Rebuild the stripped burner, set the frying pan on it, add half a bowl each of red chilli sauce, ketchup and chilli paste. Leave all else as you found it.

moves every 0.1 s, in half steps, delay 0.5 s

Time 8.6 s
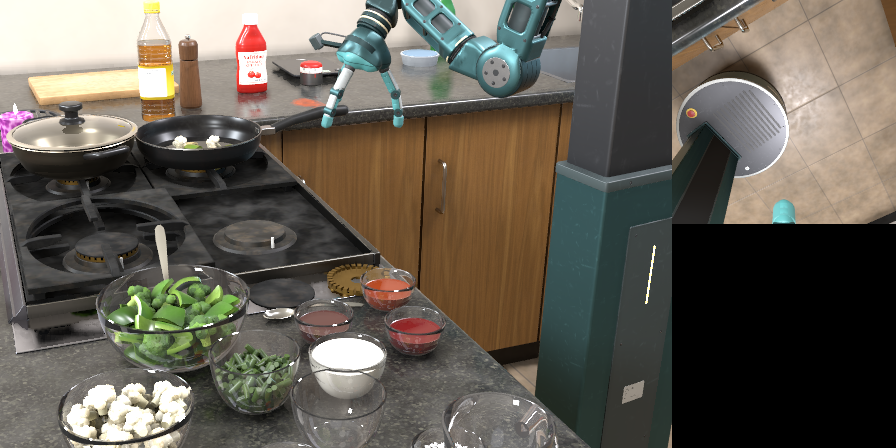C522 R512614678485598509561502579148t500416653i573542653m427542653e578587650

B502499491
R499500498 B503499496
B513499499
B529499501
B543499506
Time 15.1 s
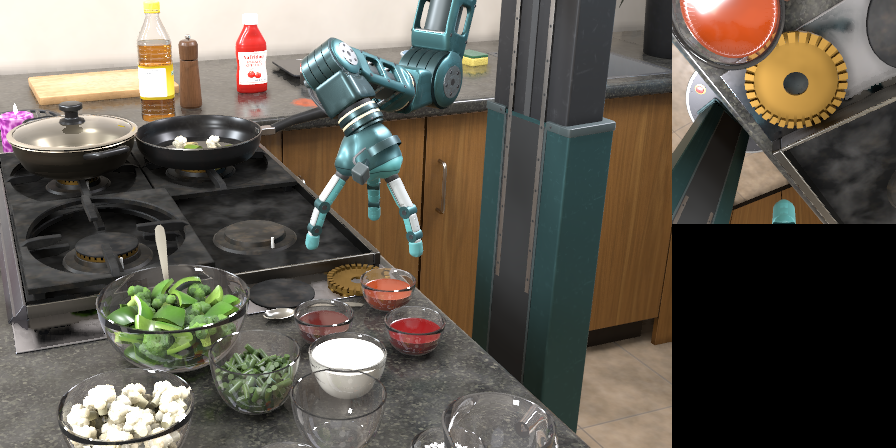C522 R515628561500600500422500563148t500416653i573542653m427542653e541585623

R516528513
R516538513
R512544508
R503544503
R500538500
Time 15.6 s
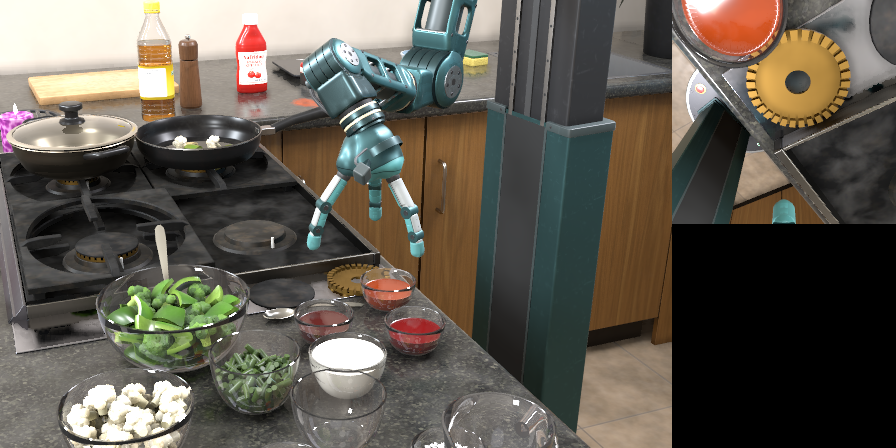C522 R515629561500600500422500562148t500416653i573542653m427542653e542585623

R498530501
R500520500
R501512502
R505504502
R510500504
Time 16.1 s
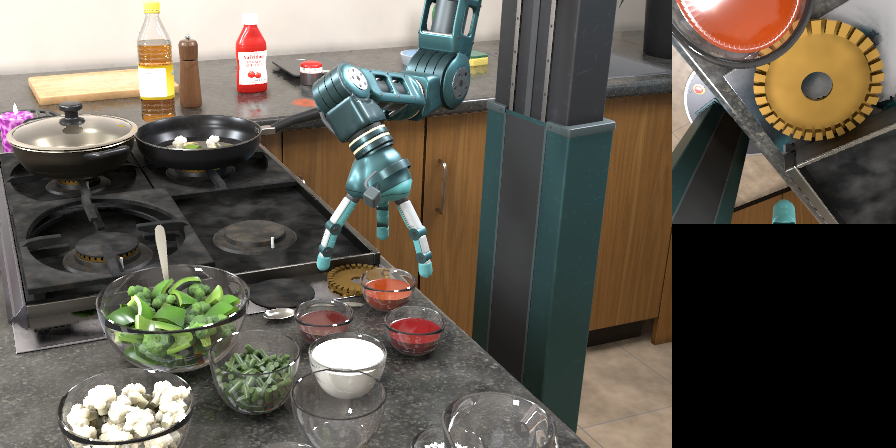C522 R518639564500600500421500562148t500416653i573542653m427542653e545587627

R516500507
R521500509
R525500509
R526500511
R523500510
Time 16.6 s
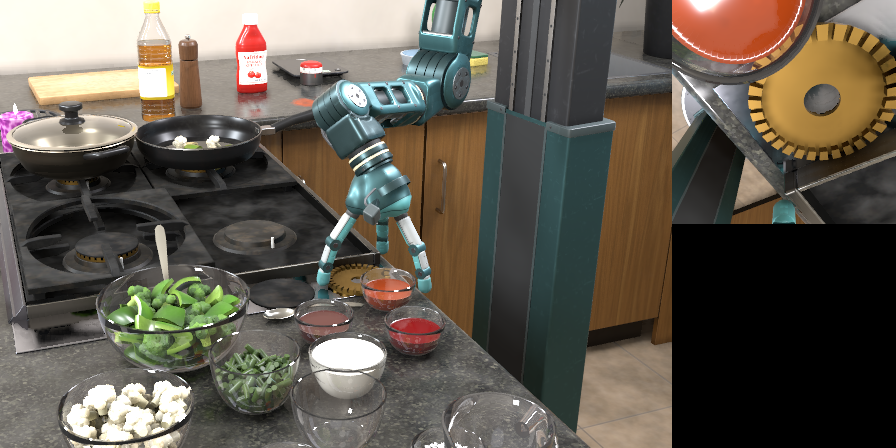C522 R519644564500600500422500562148t500416653i573542652m427542653e545587627

R520500507
R506500500500504500500i498499501
R494500496500506500500
R484500493499510498500i499500500
R482500492499512498500t500503500i498499500m502499500
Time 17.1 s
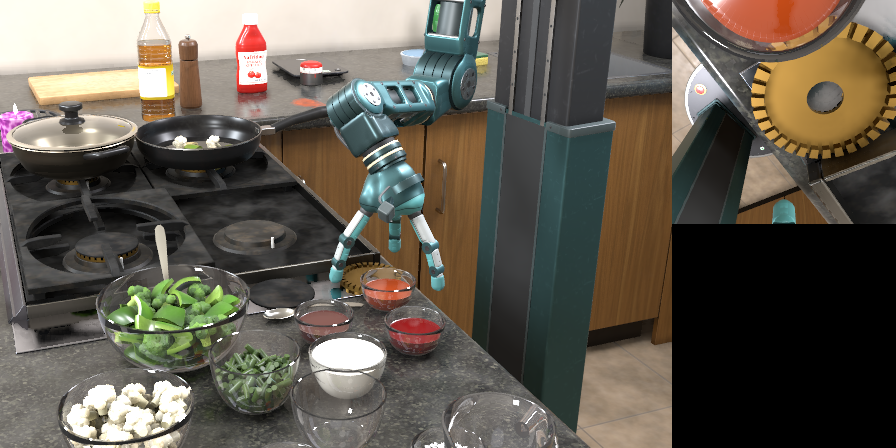C522 R524644566500600500422500562148t500416653i574543652m427542653e549588631

R479500491500512500500t500508500i493496500m507496500
R482500492501512502500t500512500i490494500m510494500
R486500493500510500500t500510500i491495500m510495500
R491500495500506500500t500507500i491495500m509495500
R495500498t500505500i492496500m503498500
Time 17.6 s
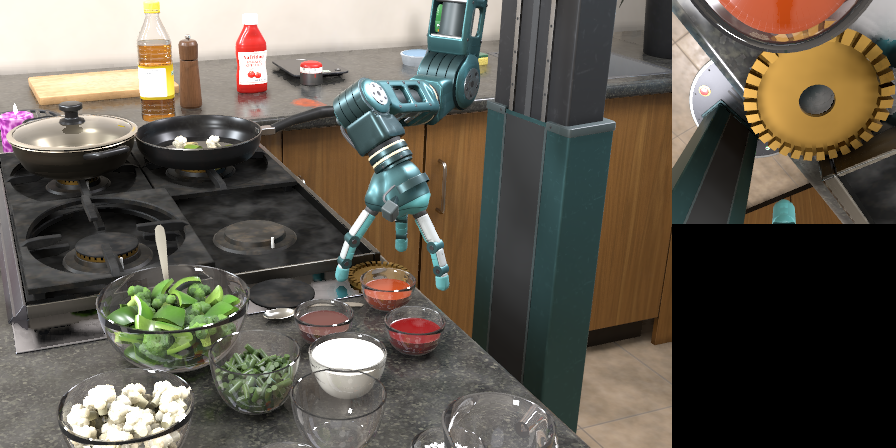C522 R525644566500600500424500565148t500416653i572542653m427542653e549588632

Rt500505500i497498500m503498500
Rt500506500i497498500m505497500
Rt500507500i497498500m508495500
Rt500507500m503498500
Rt500501500i497498500m504498500
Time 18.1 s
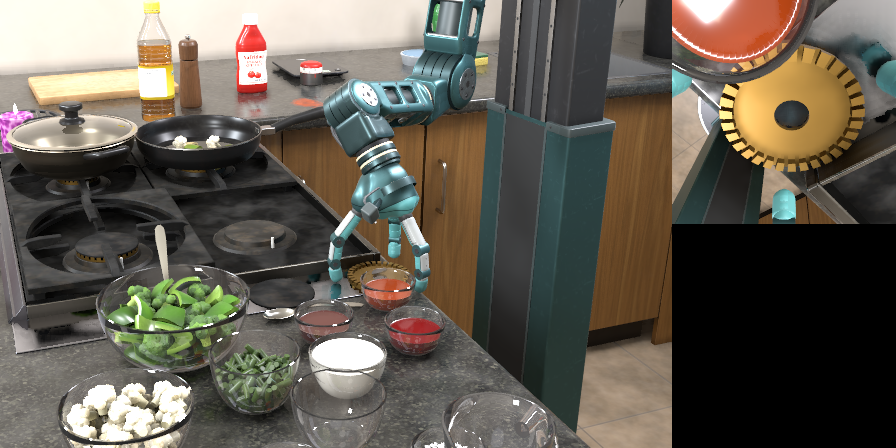C522 R521644564500600500431500572123t500430653i560535653m440535653e548588630

Rt500499500i497498500
Rt500501500
Rt500499500i499500500
Rt500507500i490494500m510494500
Rt500501500i499499500m500500499
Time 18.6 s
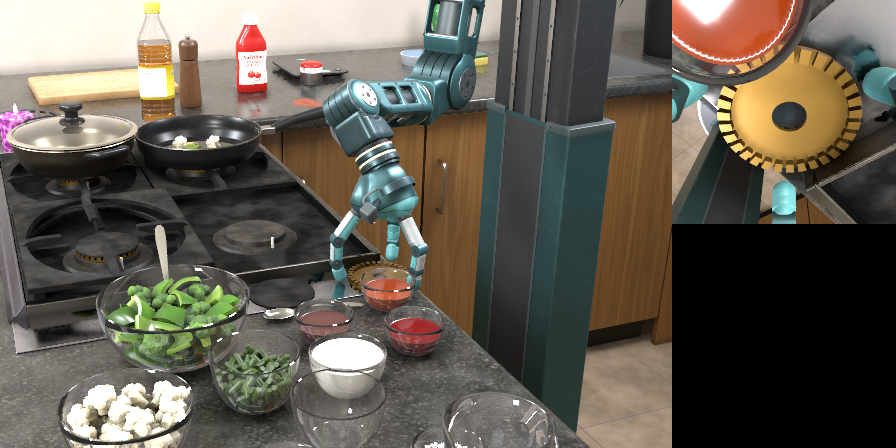C522 R521644564500600500431500572106t500440653i554531653m447530653e548588630

Rt500505500i494496500m506497500
Rt500499500i503502500m495503500
R500504500
R500506500t500500499i500500499m503498500
R500506500t500507500i501500500m510494500
Rt500512500
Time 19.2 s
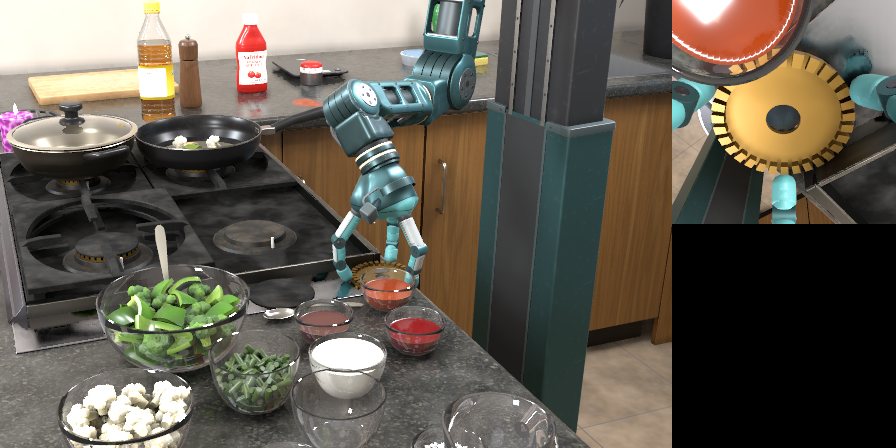C522 R521644564500600500431500572094t500443653i548527653m453527653e548588630

Rt500501500i498499500m501499500
Rt500512499i480488498m516491497
Rt500526495i463479490m533481489
Rt500537490i452473481m544475480
Rm543476481
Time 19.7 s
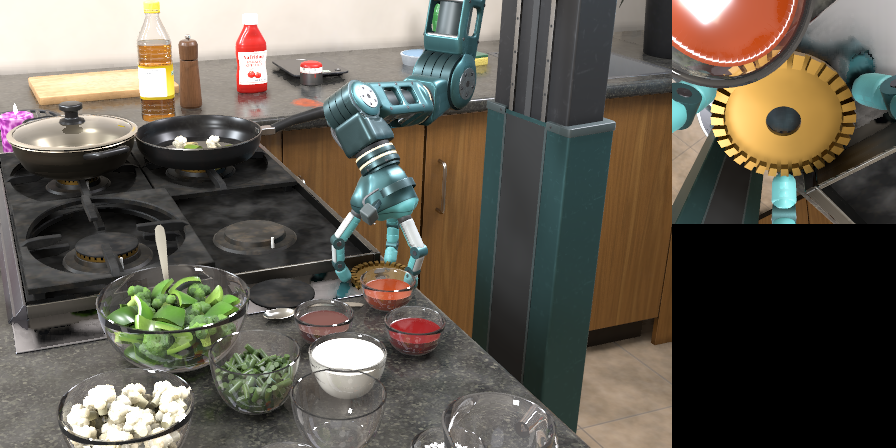C522 R521644564499600500431500572090t500446653i549528652m456525653e548588630

Ri454474482m542476481
R502502499t500535490i456475483m541477481
R503508501t500529491i460477484m537479483
R503506501
R503504501
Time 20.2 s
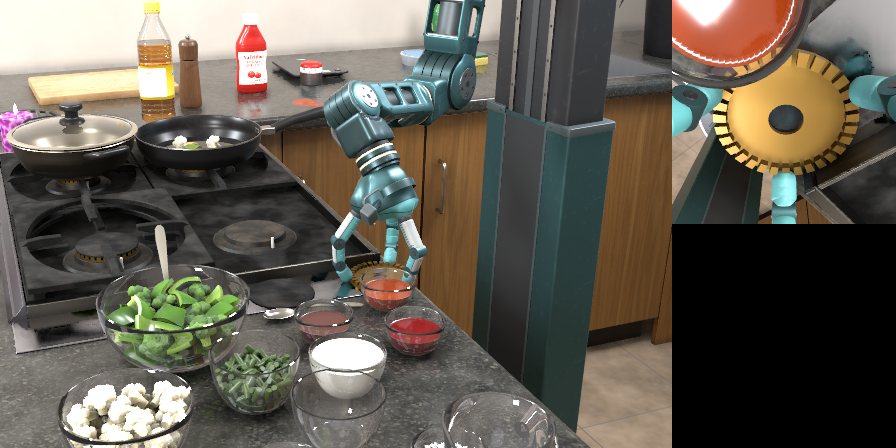C522 R520644564499600500431500572085t500449653i546527652m459524652e548588630

hold
hold
hold
R501500502
R501494502
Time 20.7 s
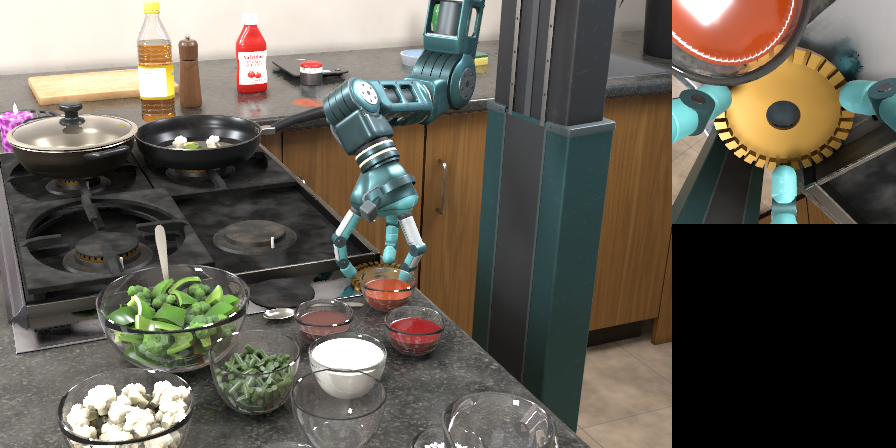C522 R520643564499600500431500572074t500454652i541524652m463521652e548588630

R499484503
R496474506
R489464515
R480458530500502500500
R464462545502504499500
R448468553500508500500
R433482557500520500500
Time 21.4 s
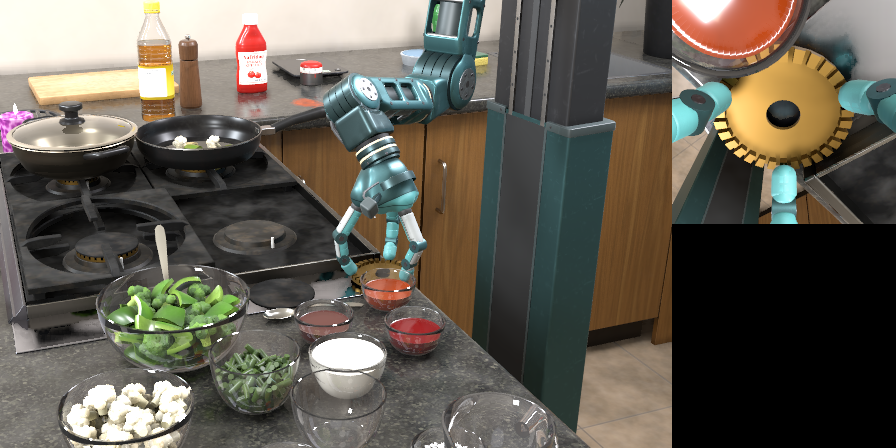C522 R520641565500600500431500572074t500454652i541524652m463521652e548588630

R423494559502530499500
R417498557502534499500
R415500556501536502500
R417500557501538502500
R417500557501538502500
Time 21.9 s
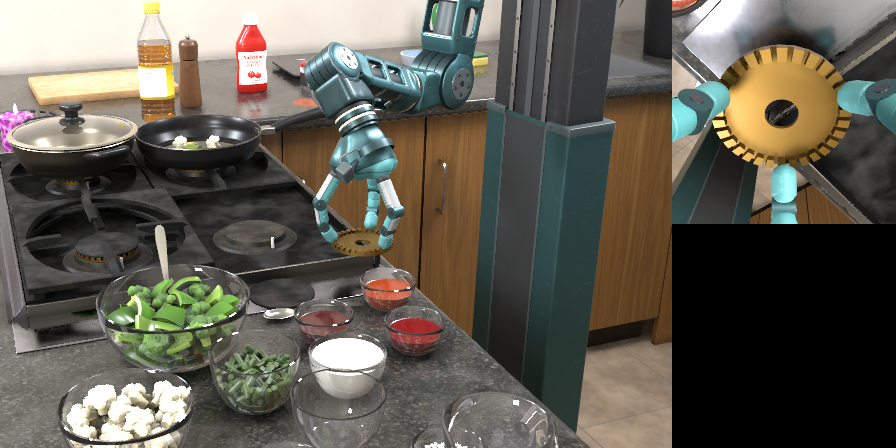C522 R511632575500600499434500575074t500453652i540523652m463521652e547588632

R418500555500536500500
R422506553502534499500
R434512544503528501500
R451520535501520502500
R469522524501512502500
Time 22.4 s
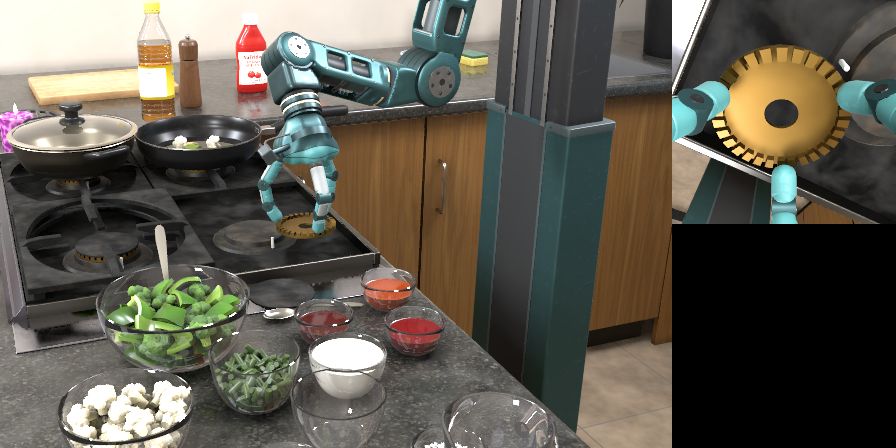C522 R489632590500600500462500593074t500453652i540523652m463521652e541588635

R482516514501506502500
R491508506
hold
hold
hold
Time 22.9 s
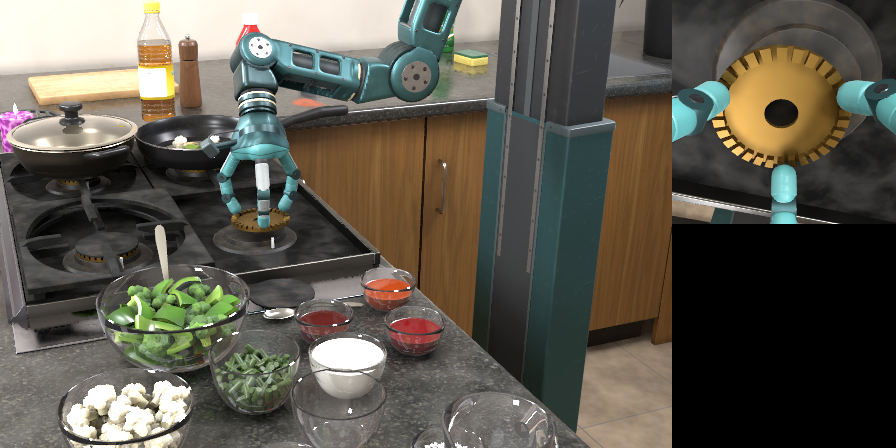C522 R472635602501600500487500599074t500453652i540523652m463521652e533586636

hold
hold
R503500501
hold
R502498499
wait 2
R499506503
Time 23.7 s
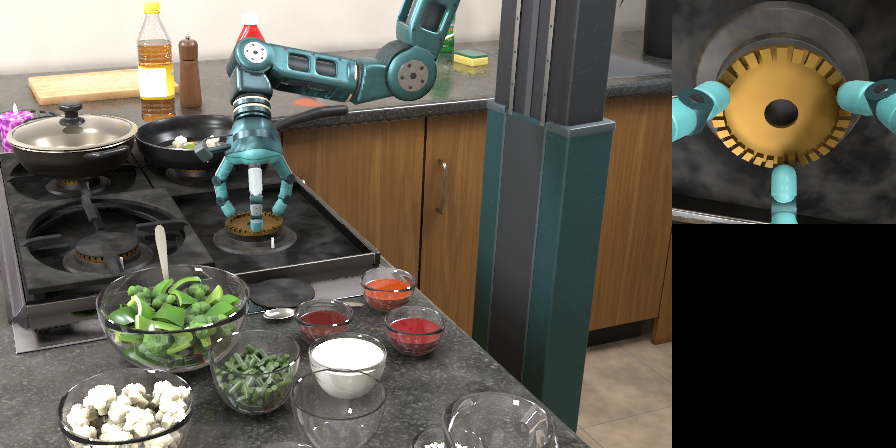C522 R470637603500600500488500599074t500453652i540523652m463521652e532585637

R497512503
R497512503
R498508501
Rt500520495i472484490m526485490
Rt500502500i493496499m503498499
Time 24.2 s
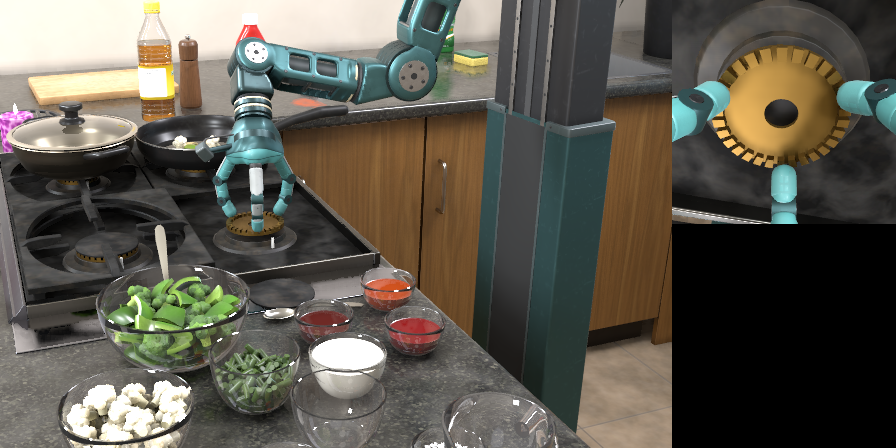C522 R471637603500600500488500599074t500453652i540523652m463521652e532585637

Rt500489501i510506500m487508501
Rt500486501i513507500m483510501
Rt500486500i515509500m484509500
R500500500t500494500i507504500m493504500
Rt500499500i501501500m499501500
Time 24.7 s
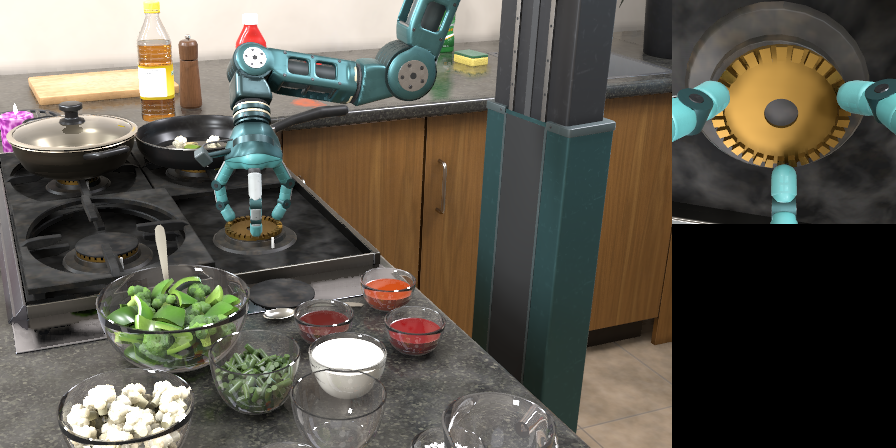C522 R470639603500600500488500599074t500453652i540523652m464521652e532585637

Rt500502500
R500498500
R499494498i499499500
R497482499
R499466498
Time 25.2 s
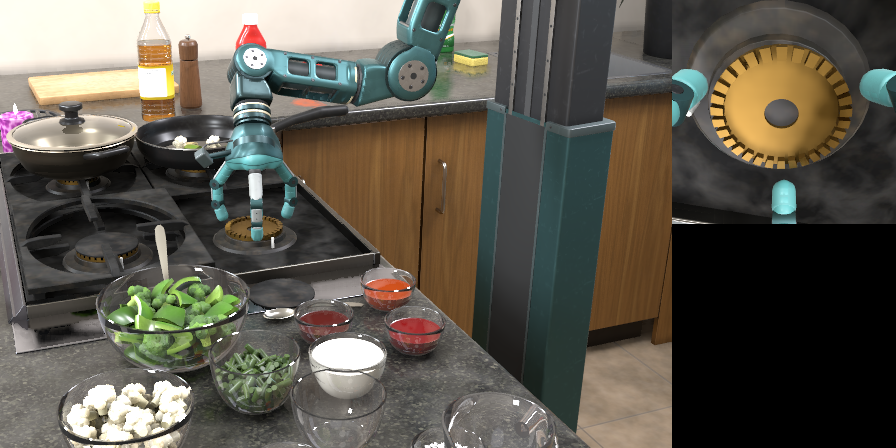C522 R470639603500600500488500599106t500438652i553531653m447530653e532585637

R504464477499496498500t500504500i496498500m503498500
R512476439500488496500
R519492408500480494500i496498500m503498500
R525500391500476496500t500502500i496498500m504498500
R526504384499474496500
R528504383499476498500t500502500m503498500
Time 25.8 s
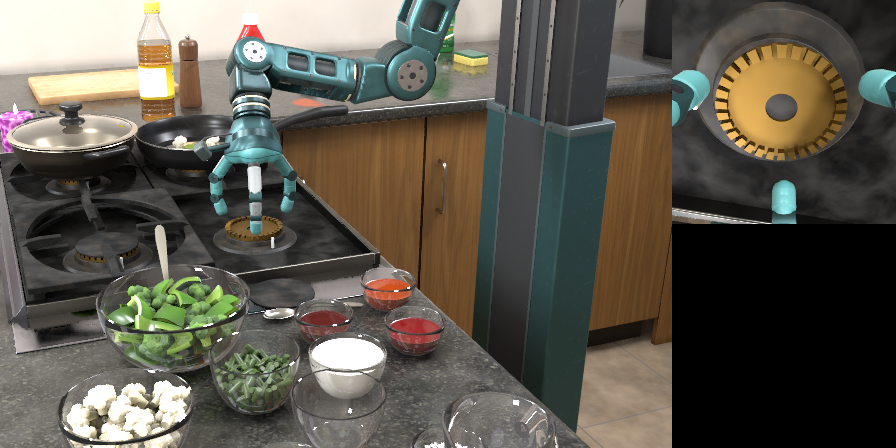C522 R470635603500600500488500599104t500440652i552530653m448530653e532585637

R531502384498478501500t500502500i496498500m504498500
R532500386497480503500t500512499i484491498m515491498
R529500400498482505500t500503500i497498500m503498500
R522500422498488505500t500498500i504502500m496502500
R513500452497492503500
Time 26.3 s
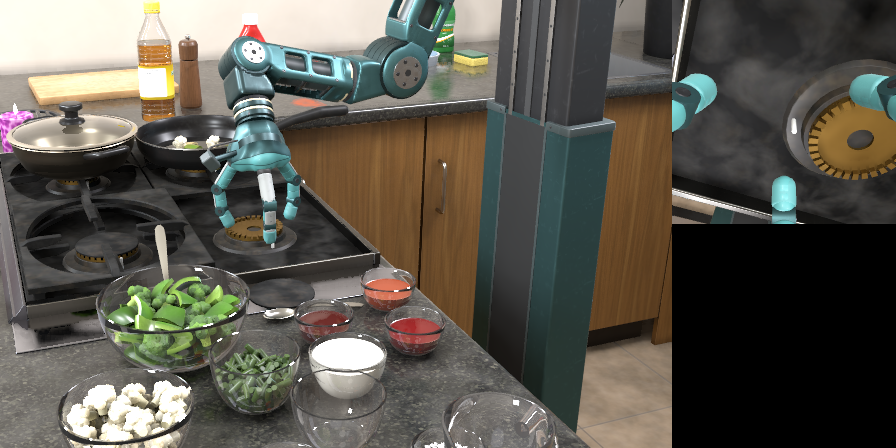C522 R475633580504600501471500596093t500445652i547527652m453527653e526582627

R505498481t500498500
R501498497
hold
hold
hold
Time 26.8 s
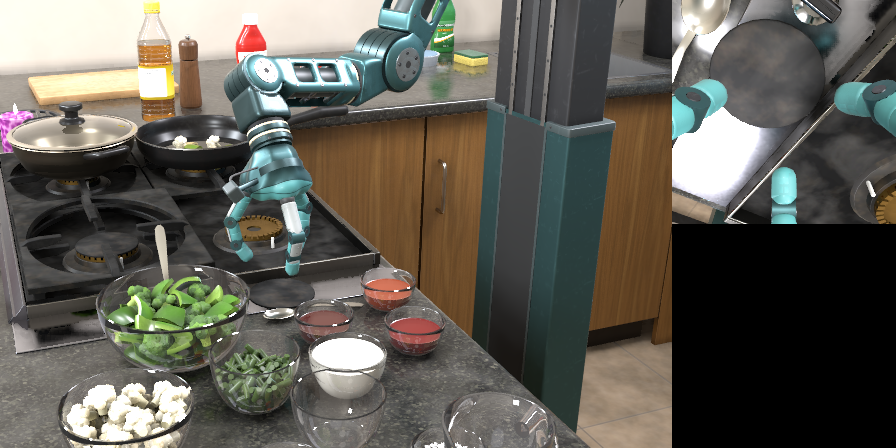C522 R483633552501600501455499589080t500450652i541523652m459524653e523576612

R499512498501500502500
R499524498503498501500
R501536497
R500542500501498502500
R500540500501498502500
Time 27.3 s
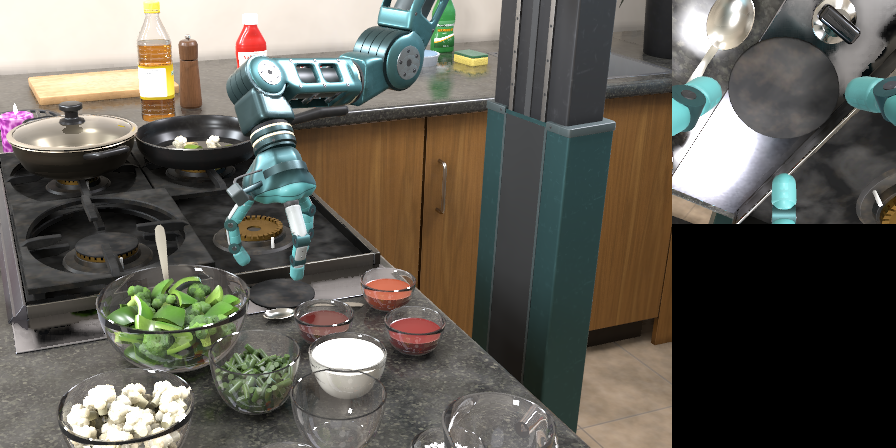C522 R484633550500600500454500589087t500448652i545526652m455526653e523575611

R500530500
R500518500
R500510500
Rm501500500
hold
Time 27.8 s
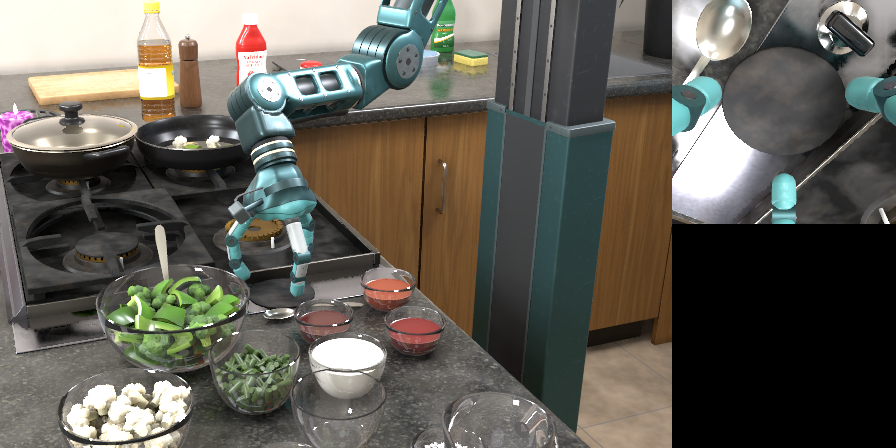C522 R484640549500600501453499588088t500448652i545526652m455526653e523574610

hold
R498504501t500505500i496498500m505497500
Rt500514499i483490498m517490498
R500506500t500514498i482490497m518490497
Ri486492498m514492498
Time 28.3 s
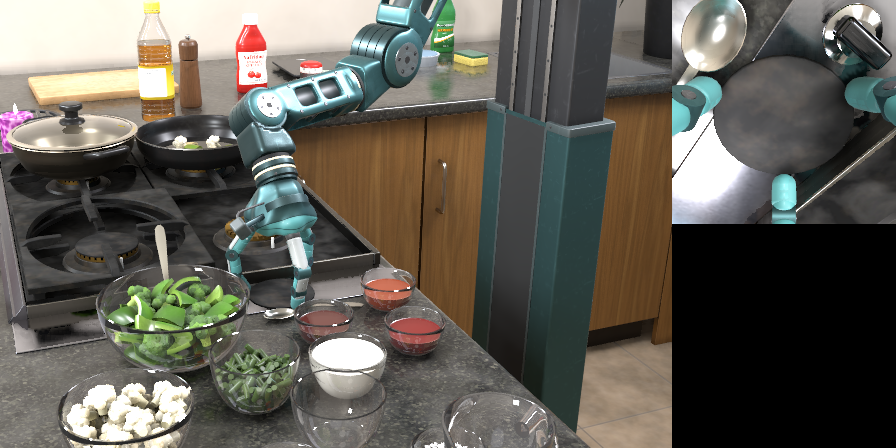C522 R484644549499600502452498588088t500448652i545526652m454526652e522574609

Rt500508499i486492497m516491497
Ri484491497m517490497
Rt500509499i483490497m518490497
Rt500510498i482490496m519489496
Rt500511498i481489496m520488496
Rt500512498i480488495m522488495
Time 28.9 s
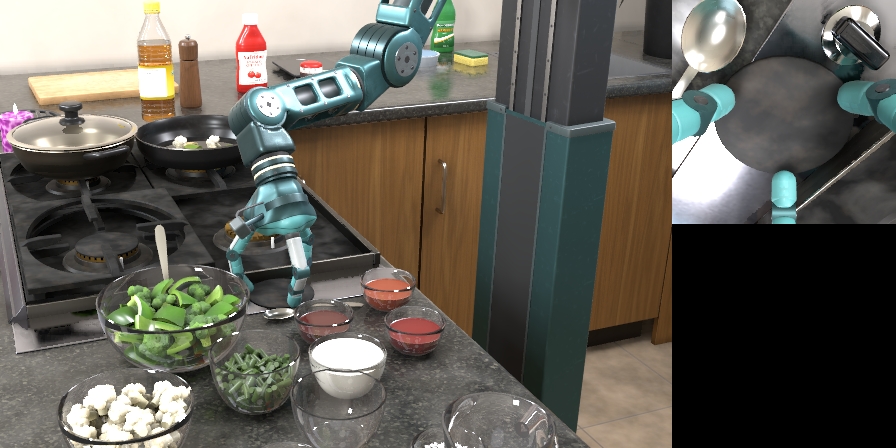C522 R483644549499600501452499588076t500456651i540523652m458524652e522574609

Rt500513497i478488494m523487494
hold
R502506499t500515497i476486494m525486494
R502504499t500516497i475486493m526485493
Rt500517496i474485492m527484492
R502502499t500518496i473484492m528484492
Rt500519495i472484491m529483491
Rt500520495i471483490m531482490
R501500502i470482490m532482490
Rt500522494i468482489m533481489
R500498500i467481488m534481488
R500496500t500523493i466481487m535480487
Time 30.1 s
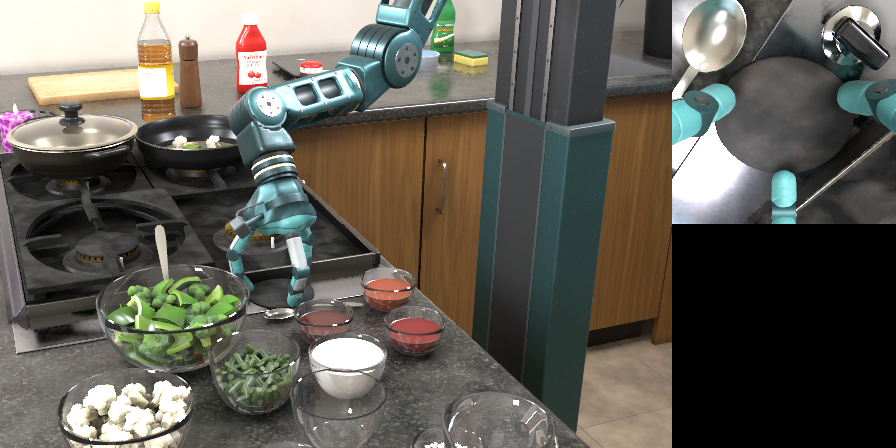C522 R483644549499600501452499588076t500457652i540523652m458524652e522574609

R500490500
R499484498t500525493i464479486m537479486
R501474497t500526492i463479485m538478485
R501460497
R498456512t500528491i461478483m540477483
R491464536
R482474561500502500500t500529490i460477482m542476482
R477482576500506500500
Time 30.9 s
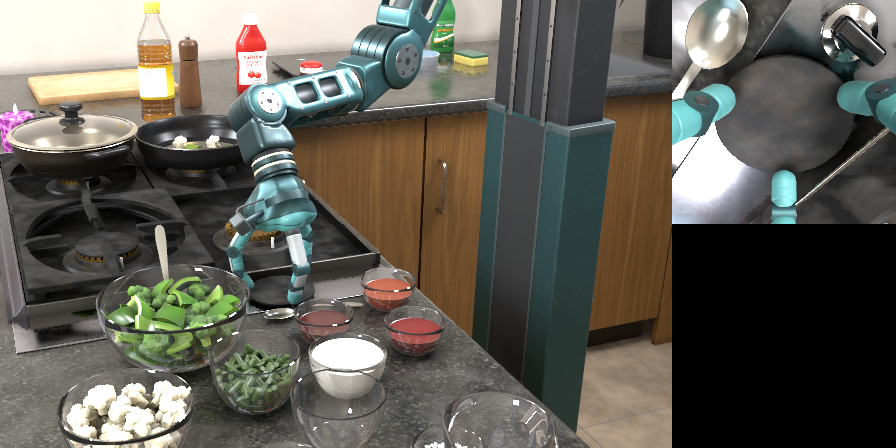C522 R484642549499600502452498588076t500457652i540523652m458524652e522574609

R475490588500512500500
R475496594502520499500
R476498596502526499500
R476500596502528499500
R476502596500526500500
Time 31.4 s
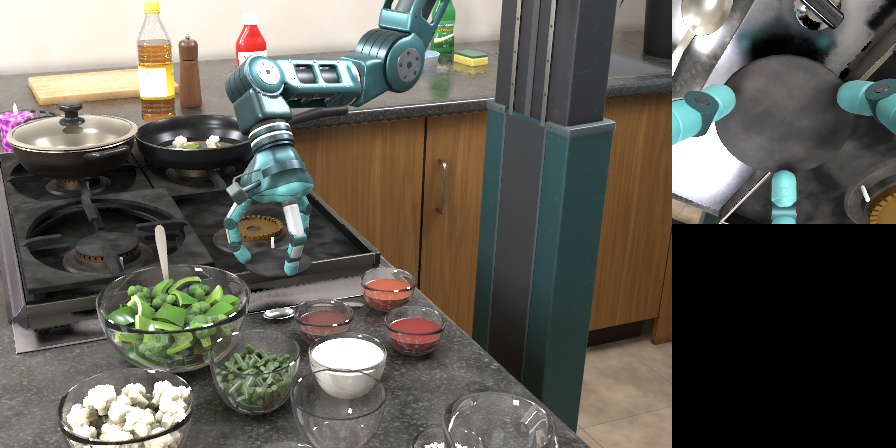C522 R482633556499600501453498588076t500457652i540523652m458524652e524577614

R477502593500526500500
R479506582502522499500
R482512563502516499500
R488516544503512501500
R493516526
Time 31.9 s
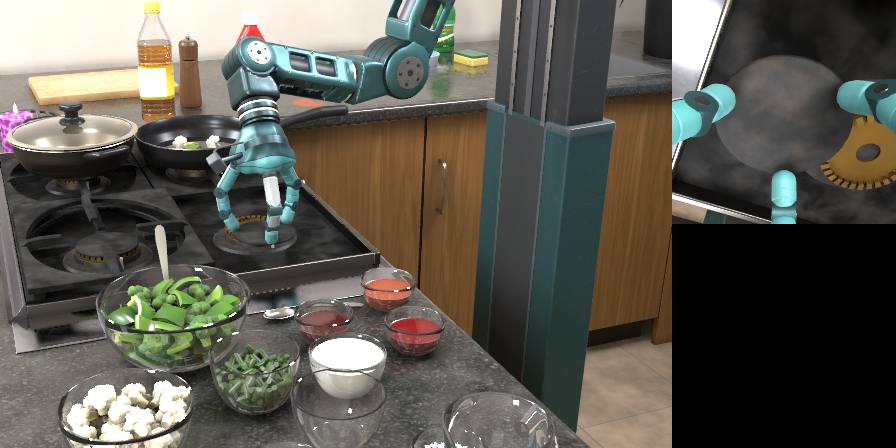C522 R475632580500600501470499595076t500457652i540523652m458524652e527582627

R497510514500504500500
hold
hold
R500498500
hold
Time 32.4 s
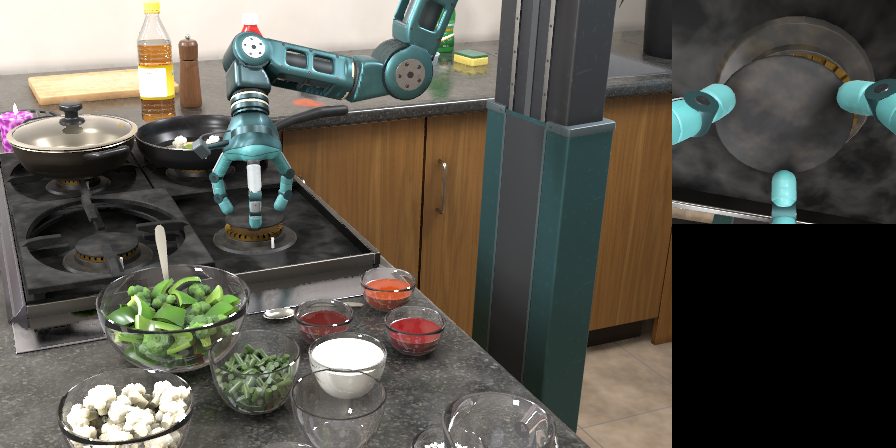C522 R470634600500600501487499599076t500457652i540523652m458524652e530585635

hold
R498506501
R498512501
R500514500
R500510500m541476482
Rt500520494i470483489m532482489
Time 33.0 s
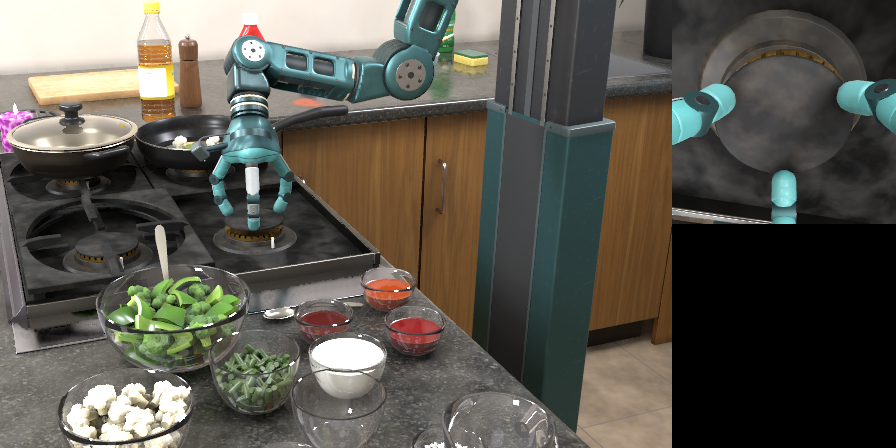C522 R470636601500600501489499599076t500457652i540523652m458524652e531585636

Rt500503500i489494498m512493498
R500500500t500491501i504502500m498501500
Rt500489501i506504500m496503500
Rt500488501i508504500m495503500
Ri505503500
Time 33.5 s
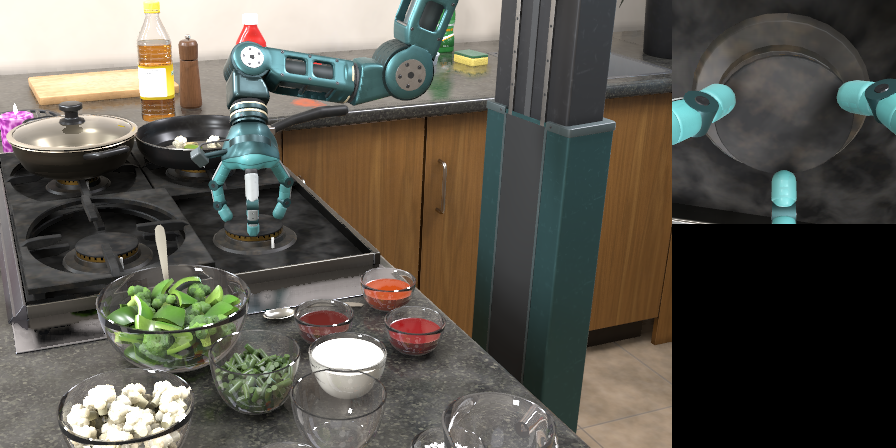C522 R469638601500600501489499599076t500457652i540523652m458524652e531585636

Rt500499500i501501500m499501500
Rt500502500
hold
hold
hold
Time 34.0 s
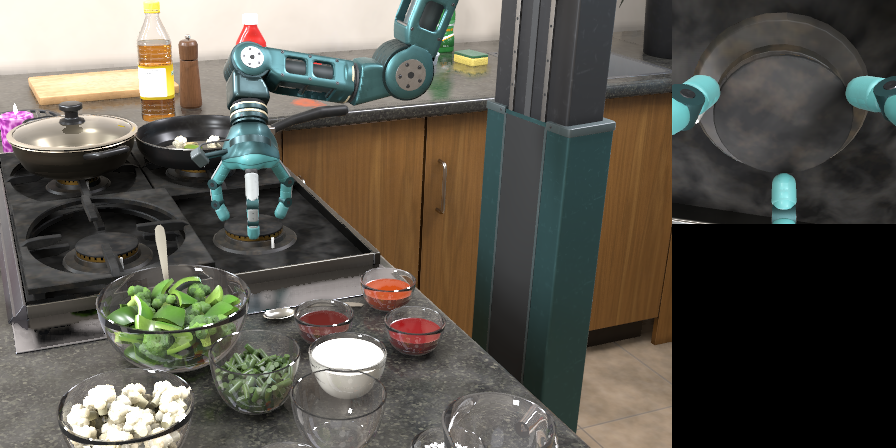C522 R469638602500600501489499599091t500445653i546527652m454526652e531585636

R498494501
R498486501t500502500i498499500m502499500
R495468498t500508500i493496500m507496500
R484456493500506500500t500512500i490494500m510494500
R453454476501524497500t500512500i490494500m510494500
R423462458502544495500t500513499i490494500m510494500
R403472446502556495500t500513500i490494500m510494500
R398480446503562497500t500513500i489494500m511494500
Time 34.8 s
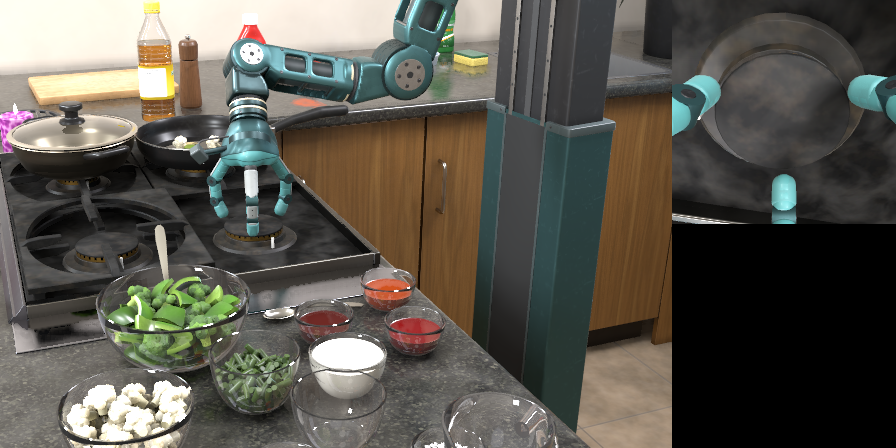C522 R469636602500600501489499599088t500448653i546526652m455526652e530585636

R402488449501562502500t500511500i489494500m511494500
R409494451499560507500t500506500i495497500m505497500
R428498460497550510500i495497500m505497500
R446498472497536510500t500504499i496498499m504498499
R471500488499518507500t500508497i491495496m509495496
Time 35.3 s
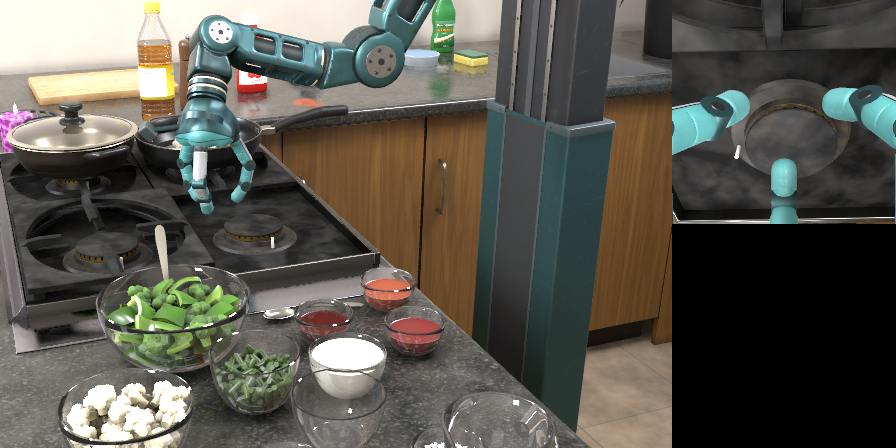C522 R452627593504600502522497598051t500468653i530517653m470517653e517578630

R490502497499506503500t500499500i499499500m501500500
R498502501t500497501
hold
hold
R501510502t500499500
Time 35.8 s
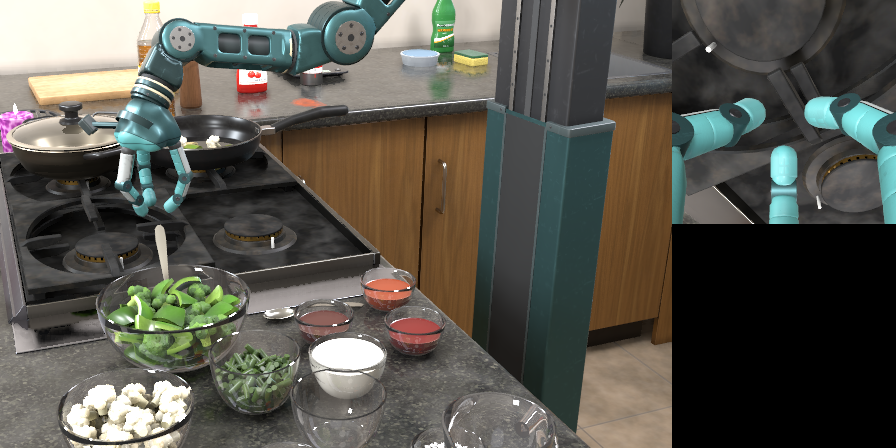C522 R432625582501600500561499579029t500478652i520512652m480512652e504567622

R501522502
R501532502
R501536502
R501532502
R500522500
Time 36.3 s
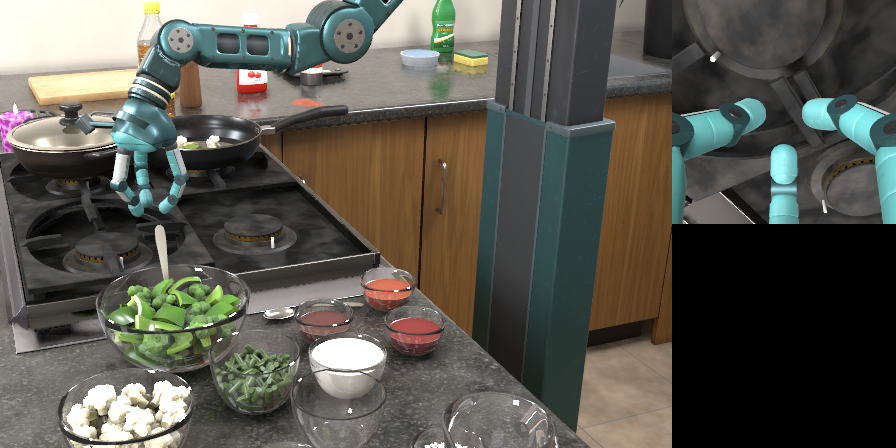C522 R432625582500600500562500578029t500477652i520511652m480511652e504567621

R501512493
R506506487
R508502482
R508500482
R509500479
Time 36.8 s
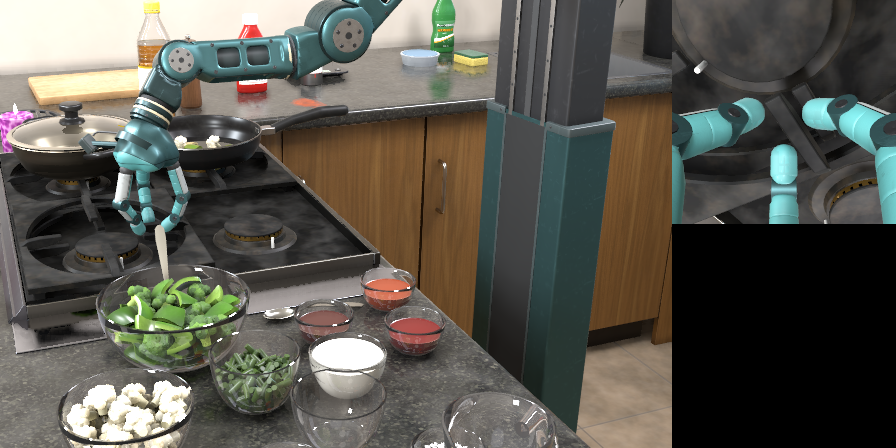C522 R432633583500600500562500579029t500477652i520511652m480511652e503566621

R509502479
R508506482i493496498
R506508489i490494497
R506512493i489494497
R503514497i488493496
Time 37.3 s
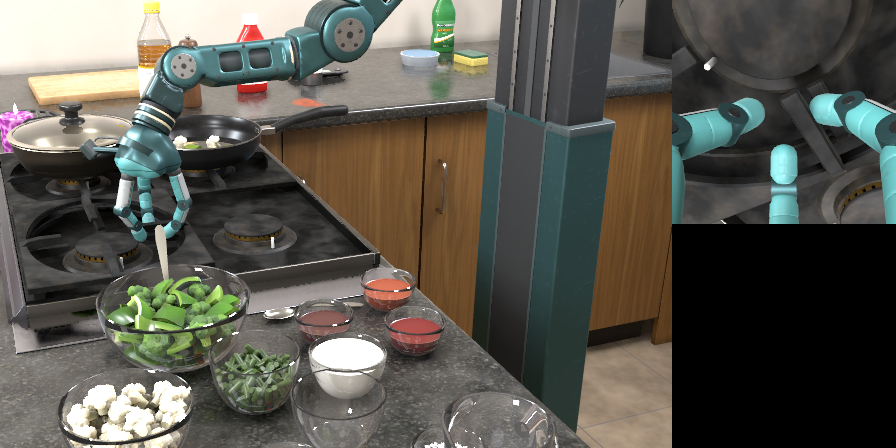C522 R433634580500600500562500578034t500477652i525514654m480511652e504566620

R503514497i488493496
R503512497t500503500i494496498m502499500
R503510497t500508500i498499499m507496500
R501504497500500500500t500512500i501500500m510494500
R499502503t500505497i490494496m508495496
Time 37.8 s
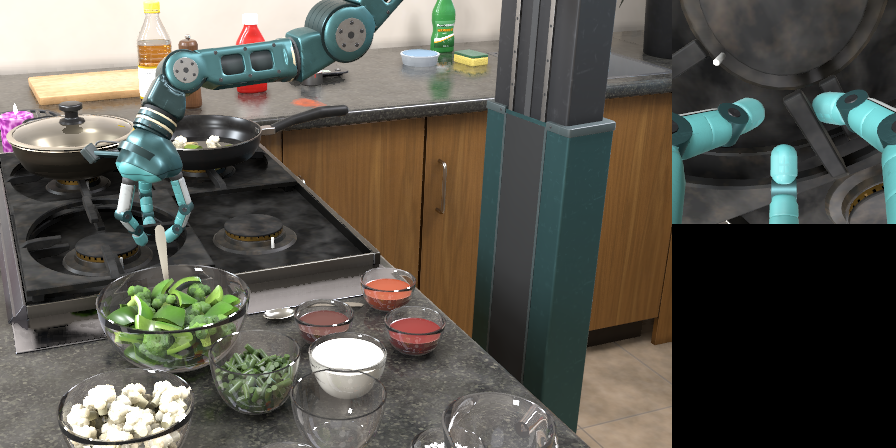C522 R434636578500600500562500578034t500477652i525514654m480511652e504566619

Rt500512491i476486486m518489486
R498500505t500520484i465480474m527484475
R499498503t500520486i466480472m524486477
R497492503t500516489i471483476m522487481
R497486503i476486479m521488481
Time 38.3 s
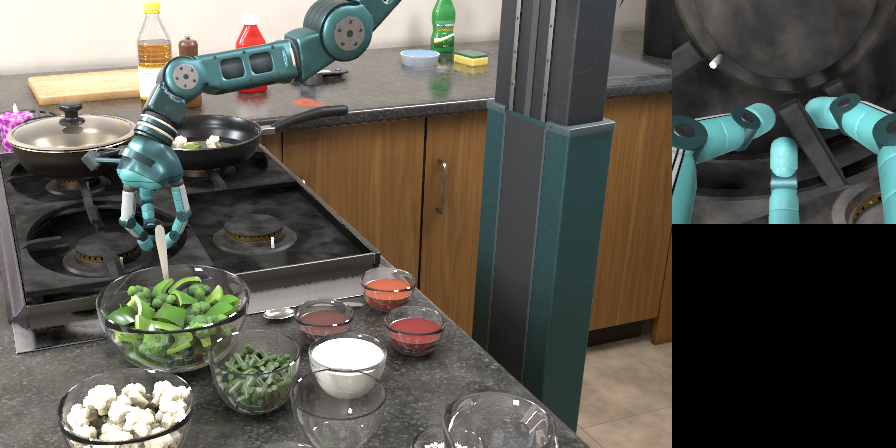C522 R434638577500600500562500579019t500486652i521512652m487507653e503565618

R497486503t500518488i474485478m524486480
hold
Rt500519488
Ri473485476m525486478
Rt500520487
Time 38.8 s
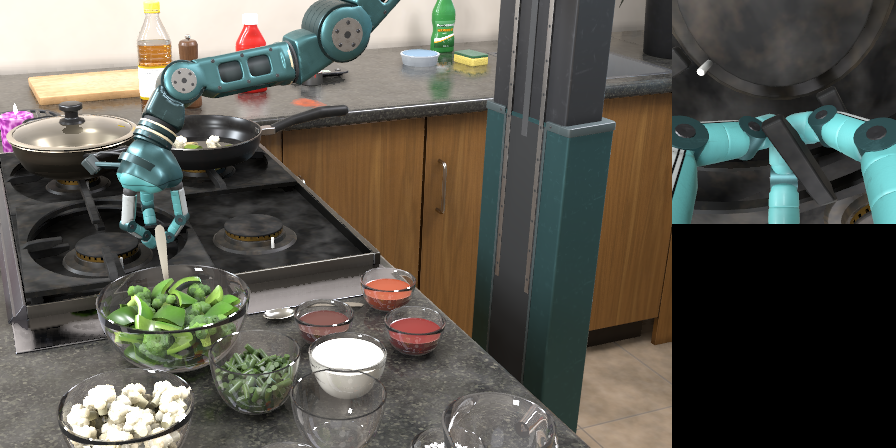C522 R434640579501600500562499578000t500493646i507504646m496502645e503565619

Ri473484475
Rm526485477
Rt500521486
hold
R502492499i472484475
hold
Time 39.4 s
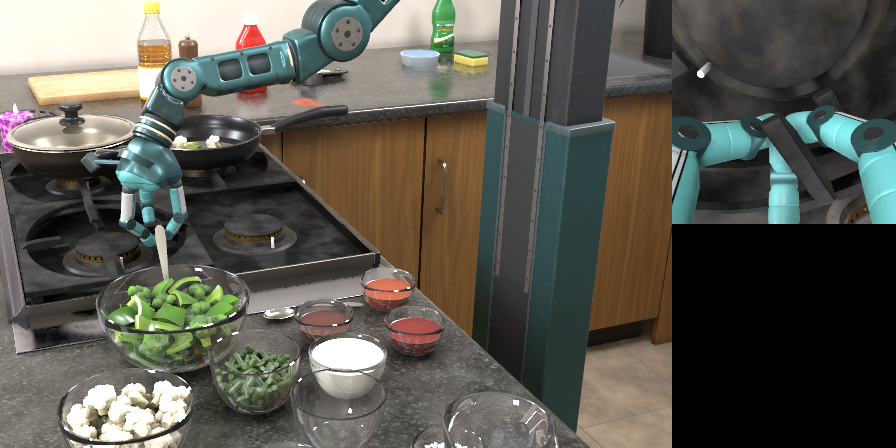C522 R433639579500600500562500578000t500493647i506504647m496502646e503565619

R502488499
R500486500501500502500i472484474m527485476
R501480502t500522485
R501476502499500503500
R501472502499500503500i471483474
R500470504500500504500
R499456503498500505500i471483473
R496452501498500505500t500523484m527484475
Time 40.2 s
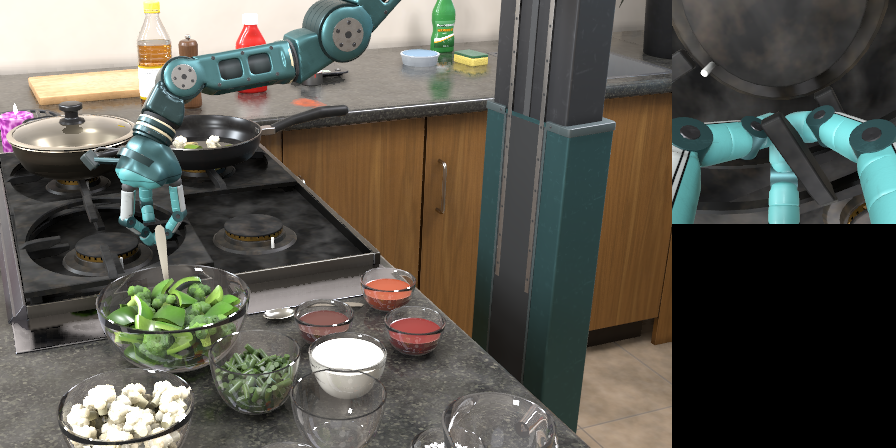C522 R433638579500600500562500578000t500493648i506504648m496502646e503566619

R494452502498500505500
R493454503498500505500
R490450502499500507500t500494504i506504504m493504506
R487446499499500509500t500497504m496502506
R482442499497500510500t500499503m495503504
